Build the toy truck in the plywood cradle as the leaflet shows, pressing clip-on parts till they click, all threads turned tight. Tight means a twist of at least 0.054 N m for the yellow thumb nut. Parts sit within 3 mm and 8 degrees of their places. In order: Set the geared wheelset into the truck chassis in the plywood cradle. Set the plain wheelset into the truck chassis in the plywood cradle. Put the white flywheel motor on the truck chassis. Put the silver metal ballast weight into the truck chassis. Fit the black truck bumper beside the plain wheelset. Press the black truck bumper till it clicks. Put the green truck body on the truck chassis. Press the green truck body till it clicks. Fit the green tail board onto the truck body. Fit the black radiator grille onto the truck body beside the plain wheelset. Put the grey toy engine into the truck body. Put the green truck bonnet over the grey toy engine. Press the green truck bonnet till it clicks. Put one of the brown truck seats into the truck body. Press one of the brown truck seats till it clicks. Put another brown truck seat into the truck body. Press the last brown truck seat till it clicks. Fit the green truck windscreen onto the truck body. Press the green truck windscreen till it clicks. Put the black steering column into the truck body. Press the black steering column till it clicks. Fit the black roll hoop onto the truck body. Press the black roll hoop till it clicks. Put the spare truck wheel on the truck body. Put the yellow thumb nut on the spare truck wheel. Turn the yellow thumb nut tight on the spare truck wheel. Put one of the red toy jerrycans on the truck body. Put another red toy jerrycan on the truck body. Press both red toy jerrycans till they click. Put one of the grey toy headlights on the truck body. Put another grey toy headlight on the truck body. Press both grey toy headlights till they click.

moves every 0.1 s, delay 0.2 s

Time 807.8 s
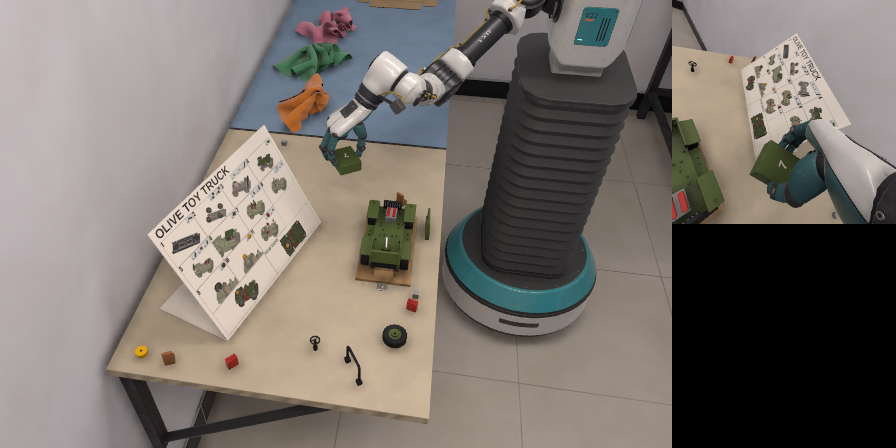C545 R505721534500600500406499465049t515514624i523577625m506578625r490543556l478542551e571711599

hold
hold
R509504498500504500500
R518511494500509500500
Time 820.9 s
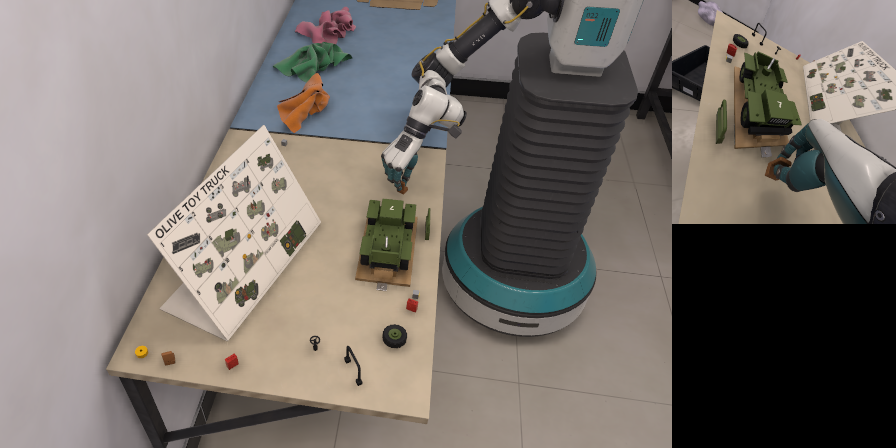C545 R542756547500600499427500431000t515538624i517555625m506544566r490541558l479540553e574729642

Rm500501498r499501499
hold
hold
R501499500
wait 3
R501486500
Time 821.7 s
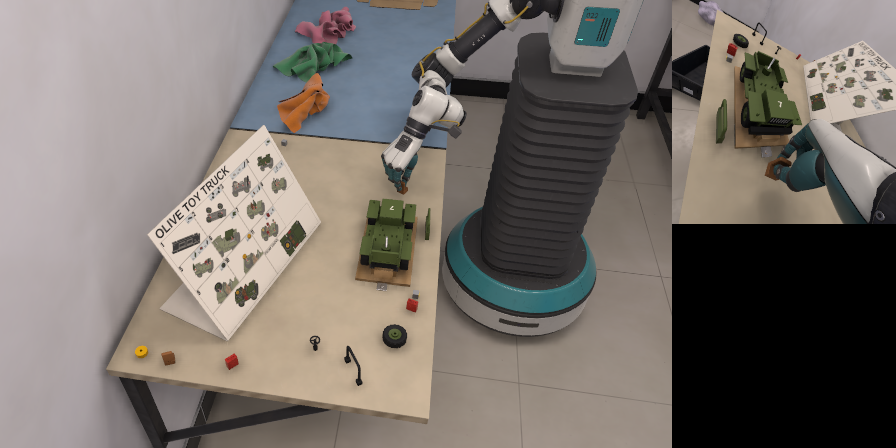C545 R542756547500600499427500431000t515538624i517555625m506545563r490542556l478541551e574729642

R501472499500499500500
R499457495500498501500
R497453488500496501500
R492460472500491501500
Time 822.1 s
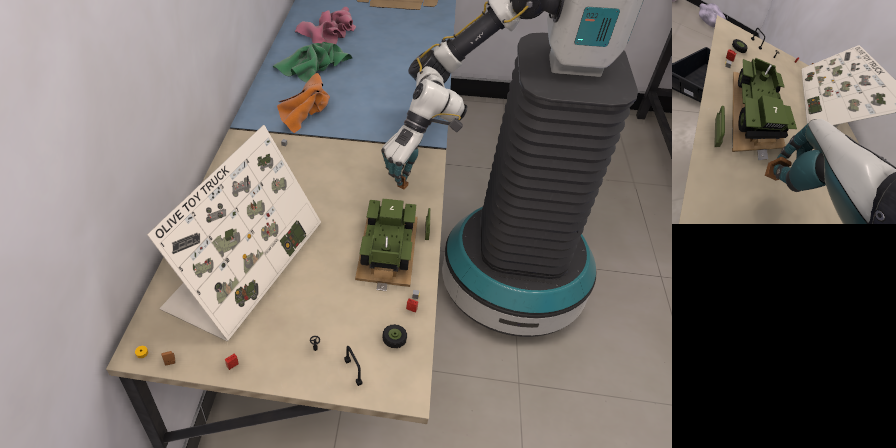C545 R542750547500600499428500431000t515538624i517555625m506545563r490542556l478541551e571727642

R487475457499486500500
R484489447499482500500
R482495445499481501500
R483498445498481501500
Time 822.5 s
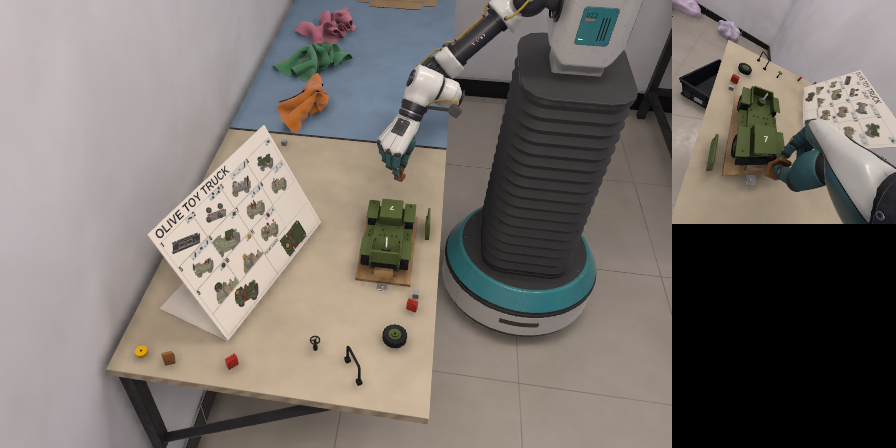C545 R536736532500600498441499419000t515538624i517555625m506545563r490542556l478541551e572725621

R483499445497482502500
R484504450497484502500t503512496m500500499r500501499
R486509457498486502500
R492516472499490501500
